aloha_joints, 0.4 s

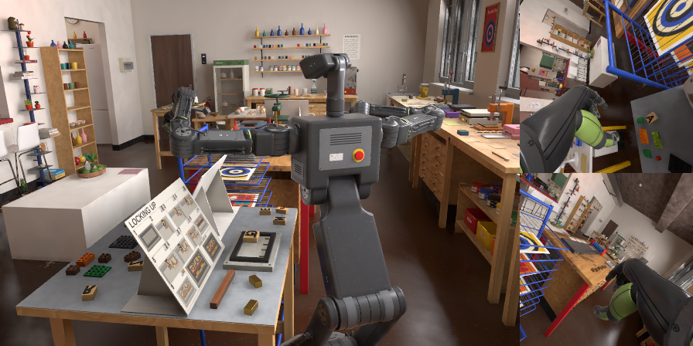R joints 103 72 -87 142 41 -70 75, 472 -229 321, 50 7 -86, 86 5 51, 37, tips 15 11 124, 15 82 126, 6 44 74, -10 40 66, -22 40 59. L joints 96 87 -69 100 69 -81 2, 455 540 343, 2 40 -92, -100 0 -2, 36, tips 15 -11 124, 15 -81 126, 6 -43 74, -10 -40 66, -21 -39 59. Torso joints 459. Base. Camera -1315 654 657, 93 -26 -26, -28 -96 -2
[1.682, 1.526, -1.198, 1.745, 1.197, -1.419, 0.030, 0.37, 0.015, -0.011, 0.124, 0.015, -0.081, 0.126, 0.006, -0.043, 0.074, -0.010, -0.040, 0.066, -0.021, -0.039, 0.059, 1.799, 1.263, -1.525, 2.471, 0.707, -1.213, 1.314, 0.38, 0.015, 0.011, 0.124, 0.015, 0.082, 0.126, 0.006, 0.044, 0.074, -0.010, 0.040, 0.066, -0.022, 0.040, 0.059, 0.459, 0.000, 0.000, 0.000]

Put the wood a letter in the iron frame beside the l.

[1.539, 1.571, -1.276, 1.692, 1.176, -1.180, 0.036, 0.33, 0.015, -0.014, 0.124, 0.015, -0.079, 0.125, 0.006, -0.043, 0.075, -0.010, -0.040, 0.067, -0.021, -0.039, 0.060, 1.799, 1.262, -1.524, 2.472, 0.706, -1.215, 1.316, 0.38, 0.015, 0.012, 0.124, 0.015, 0.083, 0.126, 0.006, 0.044, 0.074, -0.010, 0.040, 0.066, -0.021, 0.040, 0.059, 0.459, 0.000, 0.000, -0.001]
